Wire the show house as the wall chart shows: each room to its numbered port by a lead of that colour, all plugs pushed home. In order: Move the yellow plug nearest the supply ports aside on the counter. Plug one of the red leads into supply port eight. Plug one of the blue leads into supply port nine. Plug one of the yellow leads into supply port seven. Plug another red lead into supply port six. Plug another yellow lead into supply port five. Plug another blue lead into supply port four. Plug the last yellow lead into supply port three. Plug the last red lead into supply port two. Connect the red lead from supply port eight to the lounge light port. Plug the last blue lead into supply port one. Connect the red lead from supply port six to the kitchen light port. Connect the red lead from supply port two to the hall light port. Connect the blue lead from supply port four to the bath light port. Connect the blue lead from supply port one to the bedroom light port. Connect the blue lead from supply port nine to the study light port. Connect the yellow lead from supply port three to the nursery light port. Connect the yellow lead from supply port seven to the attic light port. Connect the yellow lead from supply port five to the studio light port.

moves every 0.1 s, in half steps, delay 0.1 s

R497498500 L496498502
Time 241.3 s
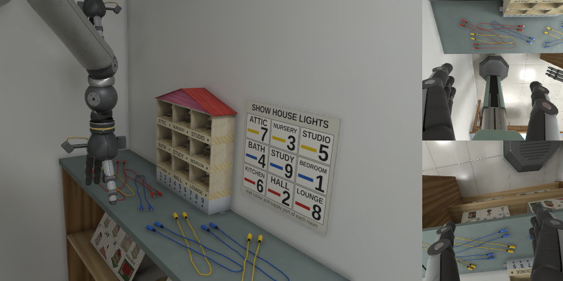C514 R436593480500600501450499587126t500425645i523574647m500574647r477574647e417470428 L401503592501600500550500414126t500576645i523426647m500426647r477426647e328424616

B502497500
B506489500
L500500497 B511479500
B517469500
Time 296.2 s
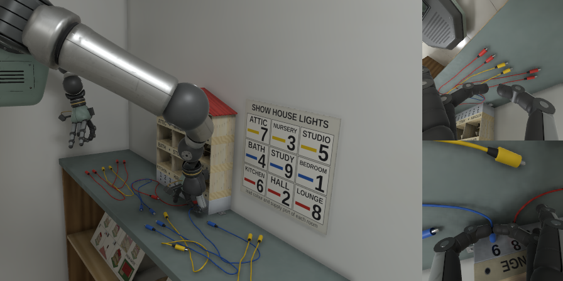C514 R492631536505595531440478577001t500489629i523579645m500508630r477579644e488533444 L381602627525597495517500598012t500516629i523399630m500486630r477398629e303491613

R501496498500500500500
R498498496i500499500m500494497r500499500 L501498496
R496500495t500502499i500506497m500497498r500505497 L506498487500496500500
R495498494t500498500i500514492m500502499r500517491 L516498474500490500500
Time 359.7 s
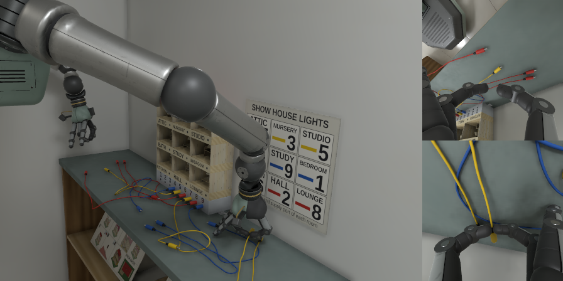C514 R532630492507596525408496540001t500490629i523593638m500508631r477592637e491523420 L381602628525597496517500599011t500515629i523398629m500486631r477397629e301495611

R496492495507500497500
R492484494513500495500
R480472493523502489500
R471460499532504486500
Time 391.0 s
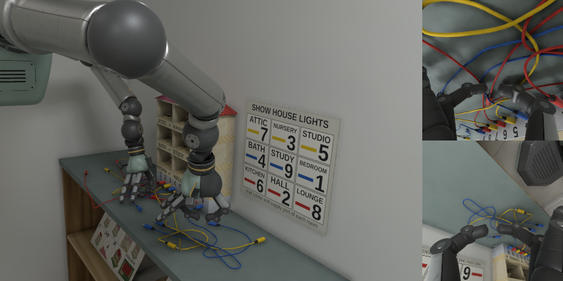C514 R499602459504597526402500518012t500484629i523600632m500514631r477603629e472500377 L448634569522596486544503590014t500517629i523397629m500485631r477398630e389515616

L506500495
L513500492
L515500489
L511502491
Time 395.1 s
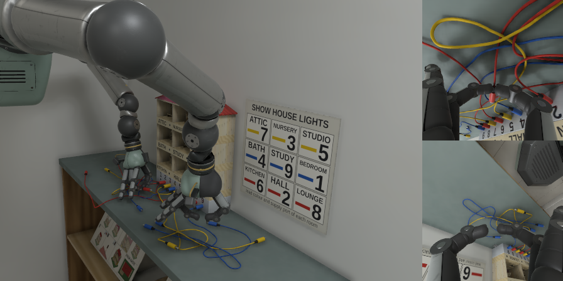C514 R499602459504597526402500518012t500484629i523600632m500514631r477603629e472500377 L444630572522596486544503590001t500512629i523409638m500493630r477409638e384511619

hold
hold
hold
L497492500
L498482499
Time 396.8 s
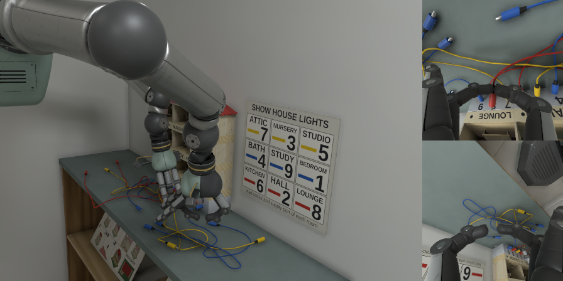C514 R499602459504597526402500518012t500484629i523600632m500514631r477603629e472500377 L477620538519598498468509594000t500512629i523409638m500494630r477410638e420519588

L558502456496464502500
L549502473497476500500
L532502493498488499500m500503499
L517500504498496499500
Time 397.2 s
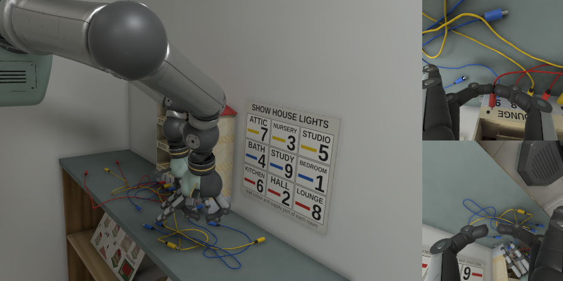C514 R499602458504597526402500518012t500484629i523600632m500514631r477603629e473500377 L490621529518598500446510584000t500512629i523407637m500494630r477411639e427521575

L508500506r500499499
L504500505501500498500
L500500503
hold
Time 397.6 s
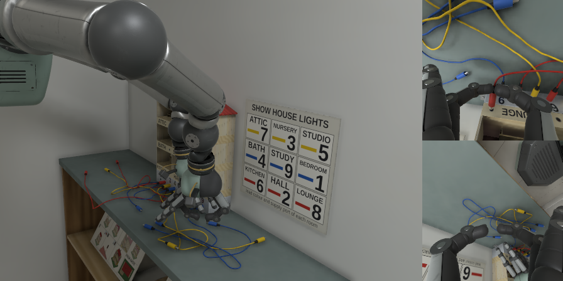C514 R499602459504597526402500518012t500484629i523600632m500514631r477603629e472500377 L492621530518598500445510583000t500512629i523407637m500494631r477410639e427521574

hold
hold
hold
hold
hold
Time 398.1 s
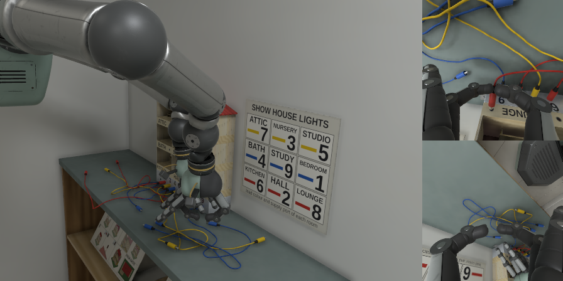C514 R499602459504597526402500518012t500484629i523600632m500514631r477603629e472500377 L492621530518598500445510583000t500512629i523407637m500494631r477410638e427521574

L496496502
hold
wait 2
L499502502
L500506503
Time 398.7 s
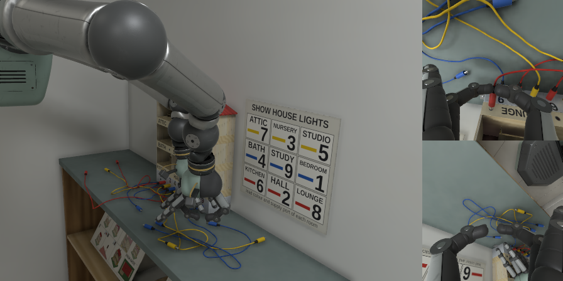C514 R499602459504597526402500518012t500484629i523600632m500514631r477603629e472500377 L492621530518598500445510583000t500512629i523407637m500494631r477410638e427521575

L504508505
L507506507
L507504507
L504502505
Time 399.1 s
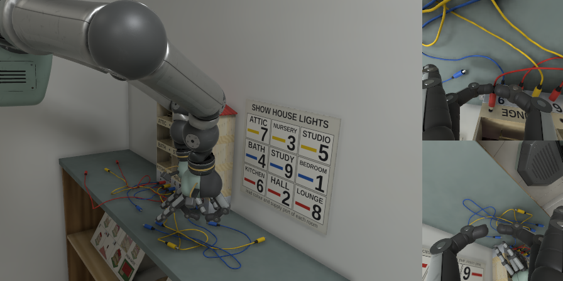C514 R499602459504597526402500518012t500484629i523600632m500514631r477603629e472500377 L494623532518598500445510583000t500512629i523407637m500494631r477410638e427521573

L500500503
hold
hold
L494498498
L491498496
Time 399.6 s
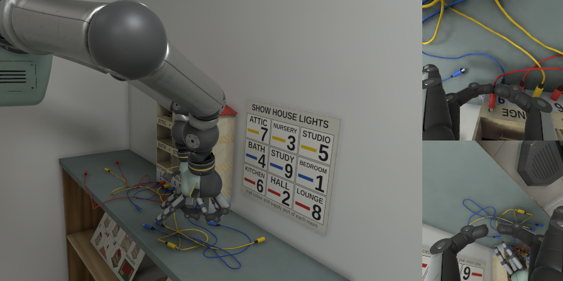C514 R499602459504597526402500518012t500484629i523600632m500514631r477603629e472500377 L494623532518598500445510583000t500512629i523407637m500494631r477410638e427522573

L487498494
L489498495
L491498496
L494498498499500502500
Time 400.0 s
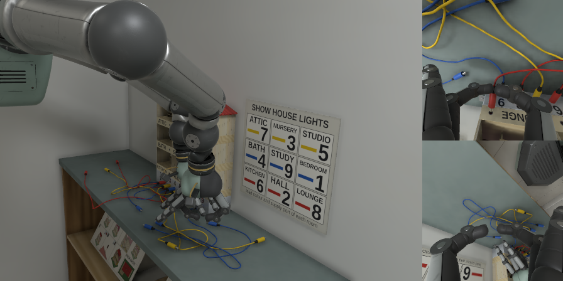C514 R499602459504597526402500518012t500484629i523600632m500514631r477603629e472500377 L492623531518598500445510583000t500512629i523407637m500494631r477410638e427522574

L496498499
hold
hold
L497498500
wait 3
L500496503
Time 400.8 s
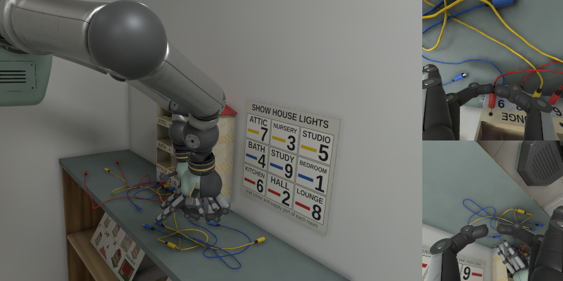C514 R499602459504597526402500518012t500484629i523600632m500514631r477603629e472500377 L492623530518598499445510583000t500512629i523407637m500494631r477410638e427522574

L504498505
L505500506
L505504506
L505504506
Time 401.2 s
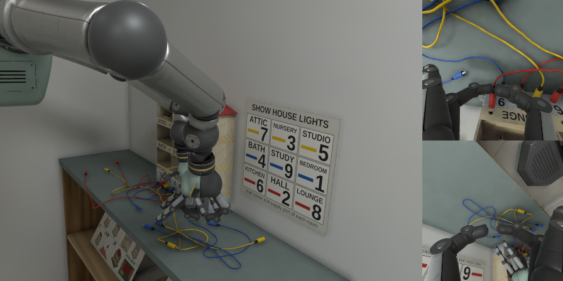C514 R499602459504597526402500518012t500484629i523600632m500514631r477603629e472500377 L494624532518598499445510583000t500512629i523407637m500494631r477410638e427522573

L504502505
hold
L499498502
hold
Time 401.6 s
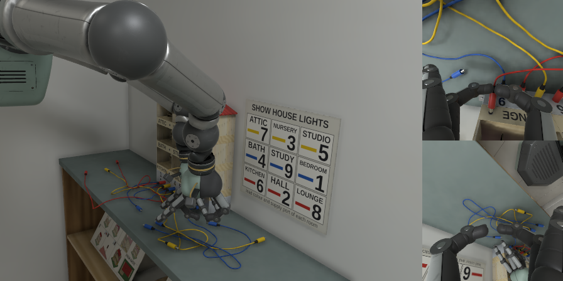C514 R499602459504597526402500518012t500484629i523600632m500514631r477603629e472500377 L495624532517598499445510583000t500512629i523407637m500494631r477410638e428522572

hold
L499498502
L500498503
L500496503501500498500
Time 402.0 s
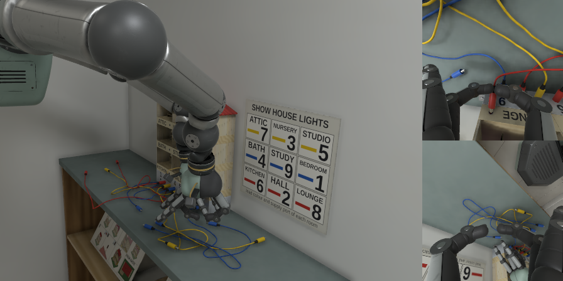C514 R499602459504597526402500518012t500484629i523600632m500514631r477603629e472500377 L495624532517598499445510583000t500512629i523407637m500494631r477410638e428522572

L499492502503500495500
L496482502504500491500m500504497
L494474501506500487500t500497499m500505497r500502501
L497478500507502490500i500499499r500504502
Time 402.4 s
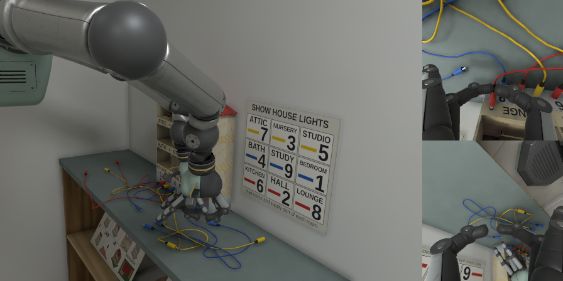C514 R499602458504597526402500518012t500484629i523600632m500514631r477603629e472500377 L495621532524597503446511584001t500512629i523407637m500494631r477410639e427521575

L500486503505502493500t500496498i500501500m500506496r500505503
L505490506i500501501m500507495r500505503
L510492510t500495497i500501500r500505503
L515494510m500507496r500506503
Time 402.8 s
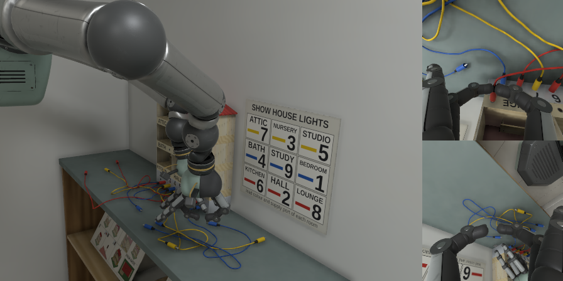C514 R499602458504597526402500518012t500484629i523600632m500514631r477603629e473500377 L495620532526597504447510584001t500513629i523411640m500494631r477416642e427520576

L518494513r500506503
L517492514e507488493
L512494511i500497498
L512494511
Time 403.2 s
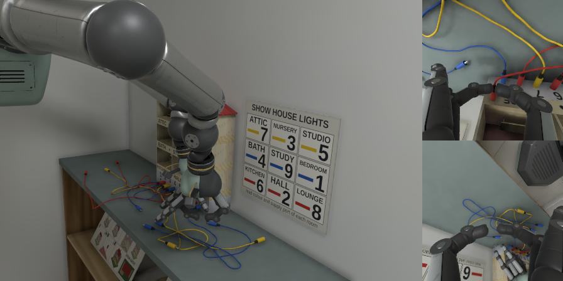C514 R499602458504597526402500518012t500484629i523600632m500514631r477603629e473500377 L496619533525597504447510584001t500513629i523415642m500494631r477421645e427519575

hold
hold
L507496507
L504496505
L499498502500500500500
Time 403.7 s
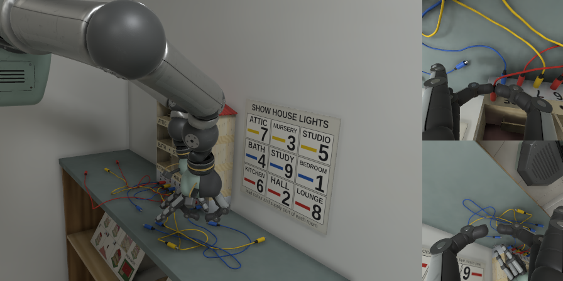C514 R499602459504597526402500518012t500484629i523600632m500514631r477603629e473500377 L496619533526597504447510584001t500513629i523415642m500494631r477421645e427519575

L496498499t500496498i500497498m500505497
L494498498t500499499i500499499m500502499
Lt500501500i500499500m500499500
L492496497
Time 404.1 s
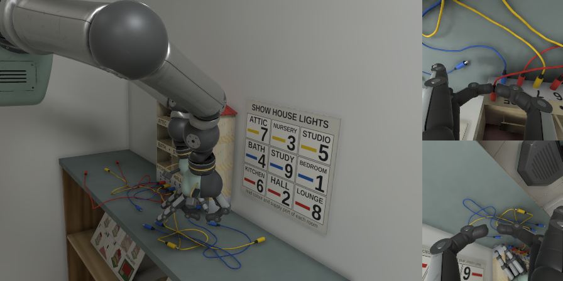C514 R500602459504597526402500518012t500484629i523600632m500514631r477603629e473500377 L496619533526597504447510584001t500513629i523416643m500493631r477421645e427519575

L489492495t500502500i500498499m500499500
L486486492t500503500i500495497m500496500r500494497
R496498502 L483482493t500504500i500490493m500493500r500487493
R491498509500494500500 L479476495t500503500i500489492r500486492
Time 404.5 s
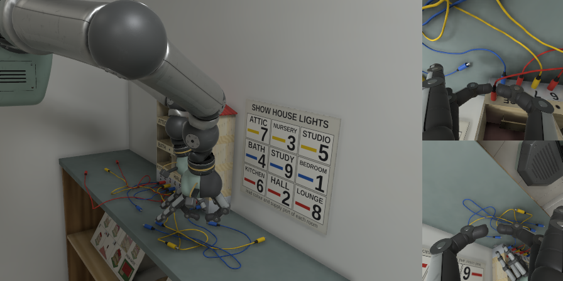C514 R499602459504597526402500518012t500484629i523600632m500514631r477603629e473500377 L493617531526597504447510584008t500515629i523411640m500490631r477416642e427518577

R484498518500488500500 L472470502500502500500t500501500i500493495r500487491
R475498536500476500500 L458458522500508500500t500499500i500490492r500488491
R462502554500466500500 L446448545500514500500
R449512572499454502500e548512561 L432448572502520501500i500496496r500494496e455456588
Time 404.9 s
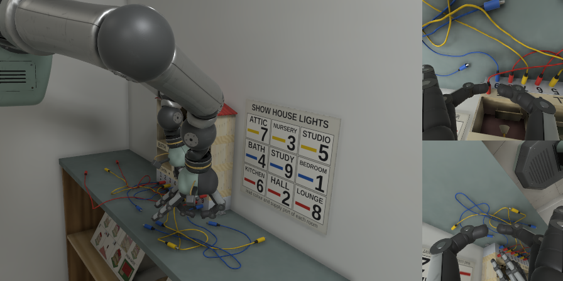C514 R494603466499596526400499500012t500484629i523600632m500514631r477603629e477502382 L485608535526596503452510587012t500516629i523400632m500486631r477401632e422514587

R443526580499448502500 L421460587503524502500i500497497r500497497
R443546584499446502500 L416474595504526501500
R442564582499446502500 L413488595504528501500r500499499
R449566572499452502500 L413498595502528501500
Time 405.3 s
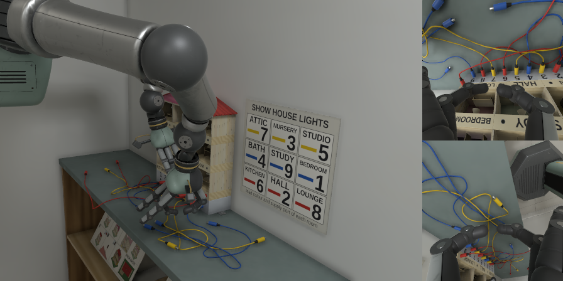C514 R481613484488597523408498460012t500484629i523600632m500514631r477603629e488508402 L467602555526597501470507595012t500516629i523398629m500486631r477398629e405507608

R457558558499460502500 L413500595502526501500e392478573
R468542541500472500500 L413498595504526501500
R480524525501484498500 L413498595504526501500
R489510509500492500500 L413500595503526500500
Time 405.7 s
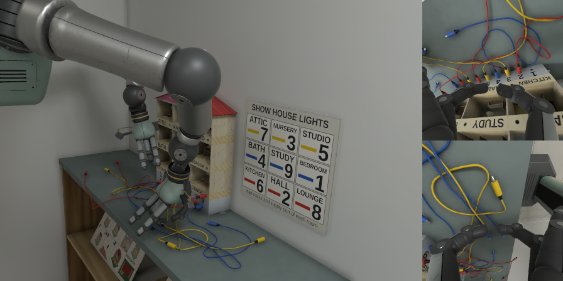C514 R474623494482597519420497441012t500484629i523600632m500514631r477603629e492515416 L448602576525597498490505599012t500516629i523398629m500486631r477397629e379502623

L417498593503528500500
L415498592503528500500
L417498593504526498500e378482509
L416498595504526498500e389484497
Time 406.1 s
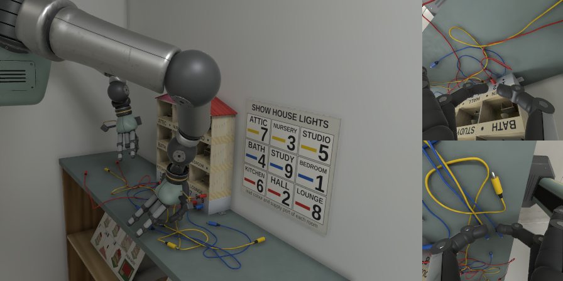C514 R474623494482597518420496440012t500484629i523600632m500514631r477603629e492515416 L430602597525597494510503599012t500516629i523398629m500486631r477397629e350499627

L418500591503526500500e398488492
L424500583503524500500e413490488
L438498566503520500500
L456498548503514500500
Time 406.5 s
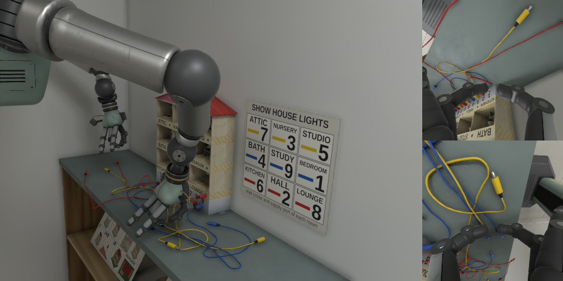C514 R474623494482597518420496440012t500484629i523600632m500514631r477603629e492515417 L413602615525596491528501596012t500516629i523398629m500486631r477397629e330497625

L475498529503510500500
L489498512
L496498502
hold
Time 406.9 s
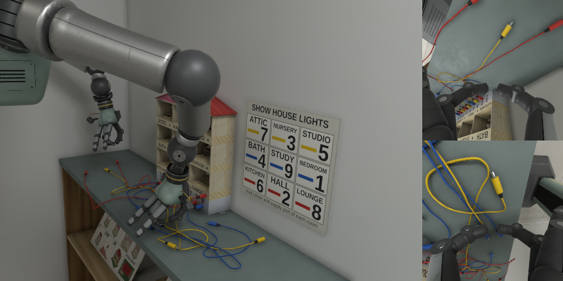C514 R474623494482597518420496440012t500484629i523600632m500514631r477603629e492515417 L410602619525597491532500595012t500516629i523398629m500486631r477397629e327497624

hold
hold
L500498497
L502498494
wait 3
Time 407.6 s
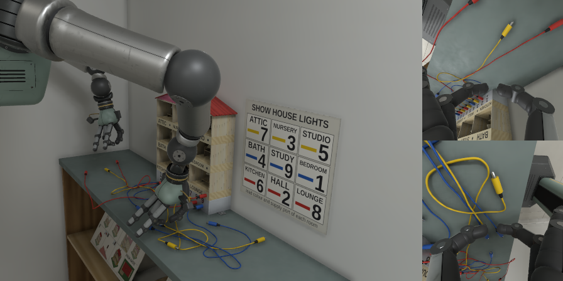C514 R474623494482597518420496440012t500484629i523600632m500514631r477603629e492515417 L410602619524597491532500595012t500516629i523398629m500486631r477397629e327497624

B500500504
B500500518
R498500499 B500500535
B500500546
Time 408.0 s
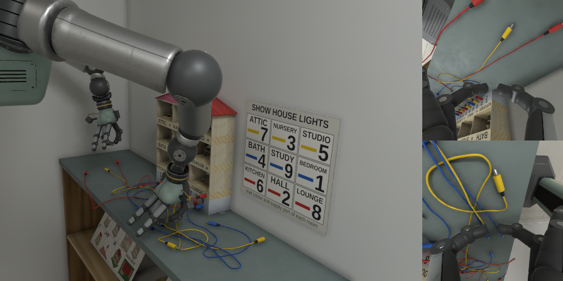C514 R474623498481597518422496437012t500484629i523600632m500514631r477603629e496515424 L405602620525597492529500596012t500516629i523398629m500486631r477397629e319497621

R497498500 B500500545
B500500534
B500500517
hold
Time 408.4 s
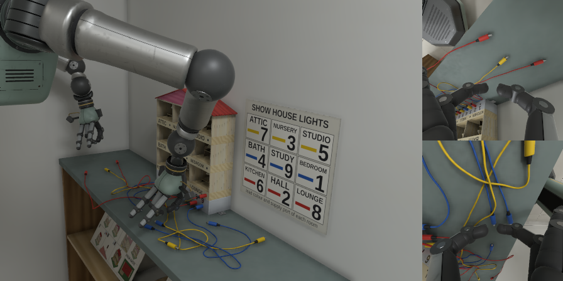C514 R470623511479597515431496428012t500484629i523600632m500514631r477603629e501515437 L388603624526596495517500599012t500516629i523398629m500486631r477397629e305497616

hold
hold
hold
hold
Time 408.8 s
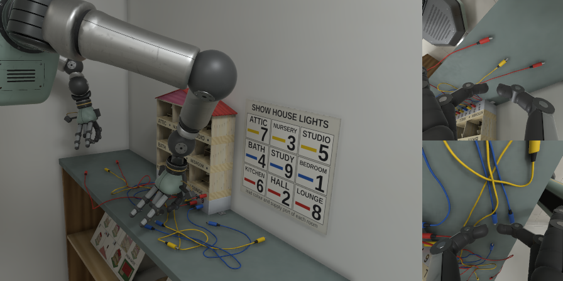C514 R471623511479597515431496428012t500484629i523600632m500514631r477603629e501515437 L388602624526597495517500599012t500516629i523398629m500486631r477397629e305497616

R494500501500496500500t500498500m500502500
R493502503500490500500
R489510505500480500500
R484518508500474500500
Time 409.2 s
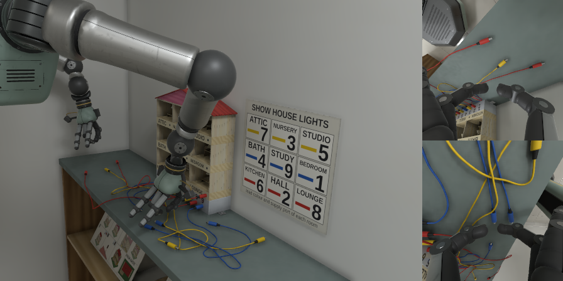C514 R470624511478597514435496424015t500483629i523600632m500516631r477603629e501516440 L388602624526597495517500599012t500516629i523398629m500486631r477397629e305497616

R483530510500476500500
R487536508500482500500
R492534501502490501500 L500498497
R498528496
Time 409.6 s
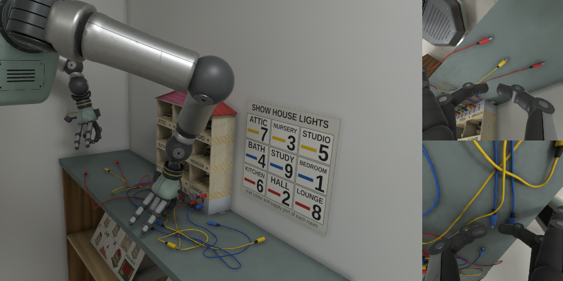C514 R466631514476597510448496415016t500482629i523600632m500516631r477603629e500520446 L388602624526597495517500599012t500516629i523398629m500486631r477397629e305497616

R507516490
R511506488
R513502485
R514502483
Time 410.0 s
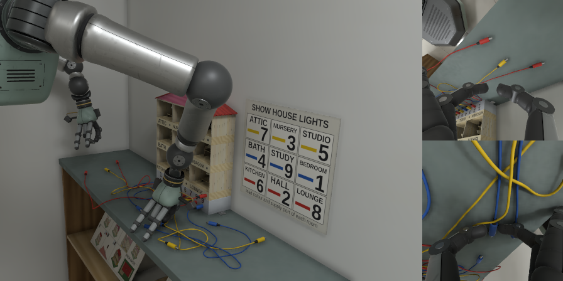C514 R468634512476596511448497415016t500482629i523600632m500516631r477603629e500521444 L388602624526597495517500599012t500516629i523398629m500486631r477397629e305497616

R510506490i500503497
R503508495
hold
Ri500502497
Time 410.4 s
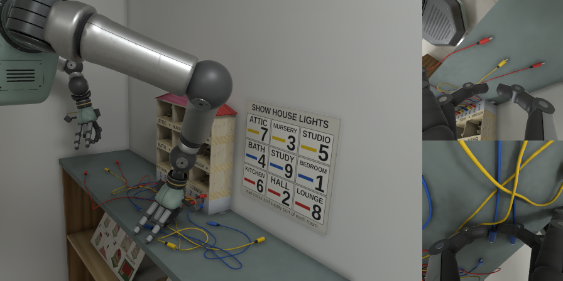C514 R470635511476596511448496415016t500483628i523601630m500516631r477603629e500521444 L388602624526597495517500599012t500516629i523398629m500486631r477397629e305497616

Rt500500501
Ri500503497
Rt500499502
Ri500503496
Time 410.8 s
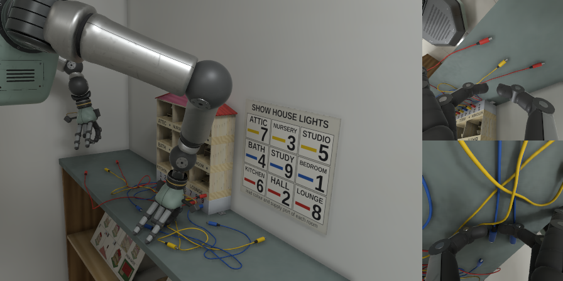C514 R470635511476596511448496415016t500483628i523601630m500516631r477603629e500521444 L388602624526597495517500599012t500516629i523398629m500486631r477397629e305497616

Rt500499502
R498502496t500502501i500502498m500497500
Rt500504501i500501499m500495500
Rm500495500
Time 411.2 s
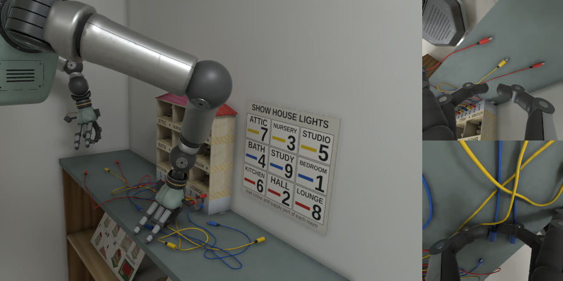C514 R470635511476597511448497415014t500483629i523602630m500515631r477603629e500521444 L388602624526597495517500599012t500516629i523398629m500486631r477397629e305497616

Rt500504500m500495500
Rt500504500m500495500
Rm500495500
Rt500499500m500499499
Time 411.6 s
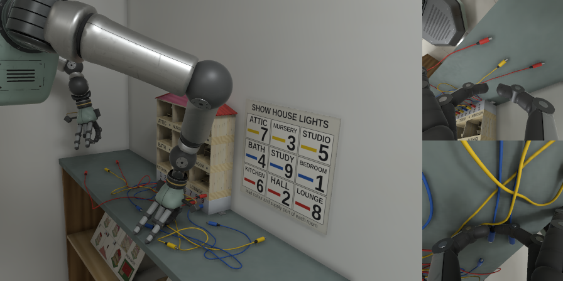C514 R470635511476597511448497415005t500487629i523601630m500509631r477603629e500521444 L388602624526597495517500599012t500516629i523398629m500486631r477397629e305497616

Rt500501499i500500499m500496498r500499501
Rt500503498i500497503m500494496r500496504
Ri500494505m500494497r500493506
Ri500493506r500493506
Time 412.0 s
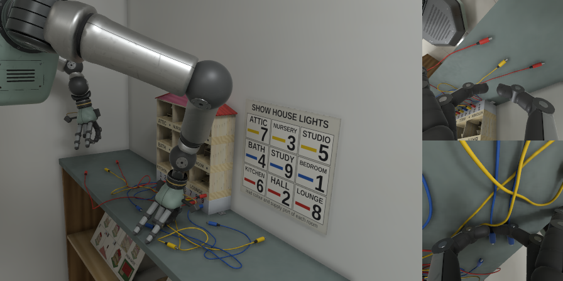C514 R470635511476597510448496415003t500487628i523601631m500507630r477600631e500521444 L388602624526597495517500599012t500516629i523398629m500486631r477397629e305497616

R498498496i500492506r500494505
R500490497r500495504
R500482497i500493506
R498478499t500503499i500493505m500497499
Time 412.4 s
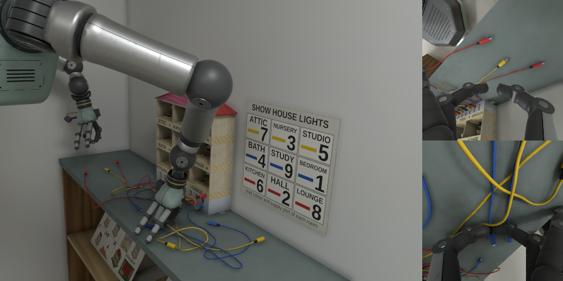C514 R470633511476597510448496415002t500487628i523595635m500506629r477593637e500520443 L388602624526597495517500599012t500516629i523398629m500486631r477397629e305497616

R500482497t500502499i500494504m500498499r500500499
R500488497i500498501r500502498
Rm500498499r500503498
Ri500500499r500505496
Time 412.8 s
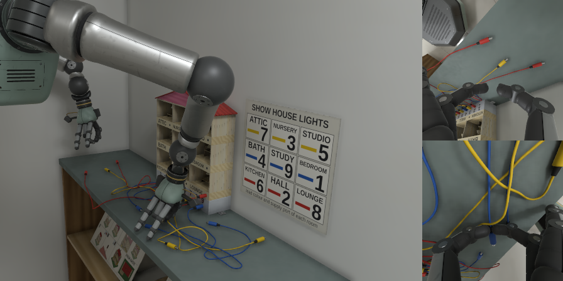C514 R470630510476596511448497415002t500487629i523590639m500507630r477590639e500518442 L388602624526597495517500599012t500516629i523398629m500486631r477397629e305497616

hold
hold
hold
hold
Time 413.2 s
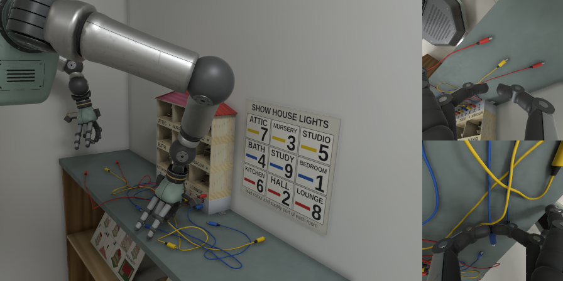C514 R470630510476596511448497415002t500487629i523589638m500507630r477591639e500518442 L388602624526597495517500599012t500516629i523398629m500486631r477397629e305497616

R500492497504500505500
R498482499508500513500i500501500r500505496
R499470504515506523500
R497460515521516529500
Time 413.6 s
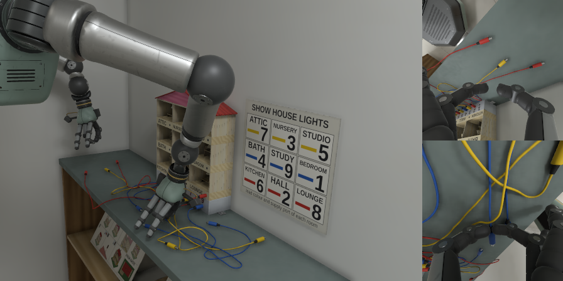C514 R469628511470594515448496415002t500487628i523590638m500507630r477591639e500517437 L388602624526597495517500599012t500516629i523398629m500486631r477397629e305497616

R487462535519530526500
R478474555512544514500e494510484
R468486576507558505500
R462494588500566500500
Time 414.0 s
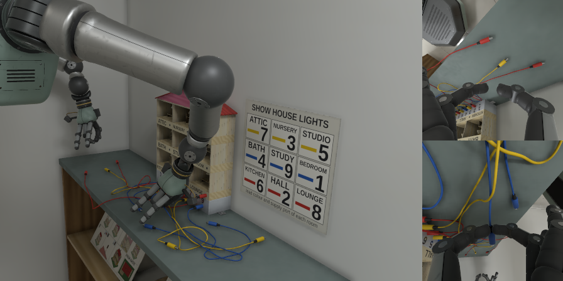C514 R466621521463586535427497432002t500487628i523590638m500507630r477592638e499520432 L388602624526597495517500599012t500516629i523398629m500486631r477397629e305497616

R460498594497570498500
R459498596497570498500
R460498594497570498500
R459500596497572498500
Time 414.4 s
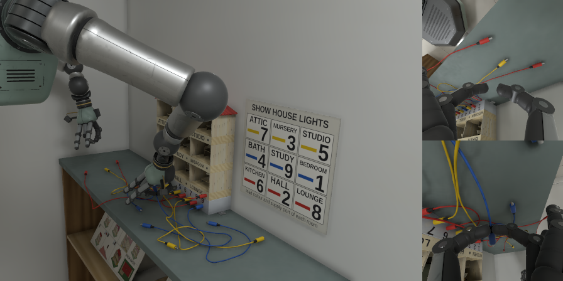C514 R458620543486587546403496478002t500487628i523590638m500507630r477592638e496530446 L388602624526597495517500599012t500516629i523398629m500486631r477397629e305497616

R461500597497572498500e460550621
R459498599497572498500m500497499r500504497
R461496600497570498500t500502500i500499501
R461498597497570500500
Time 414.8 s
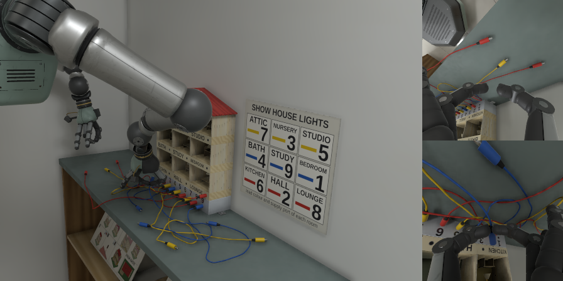C514 R450621565511589544405496532002t500487628i523590638m500507630r477592638e483542474 L388602624525597495517500599012t500516629i523398629m500486631r477397629e305497616

R464502592497568500500r500502498
R467510582497560500500t500503499i500499501
R477526564497546500500m500496498
R489542546497532500500
